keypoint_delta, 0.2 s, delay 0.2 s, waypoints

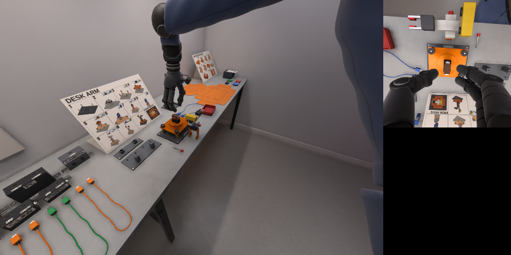R -82 327 600, -1 100 1, -51 0 -86, 39, tips 0 -32 177, 15 31 178, -15 30 179. Base. Head 3 38. Camera 1283, 0 62 78, 100 0 0

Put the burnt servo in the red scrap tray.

R497540502488499502492499510t500500500i500500500m500500500 B500500500 E498500
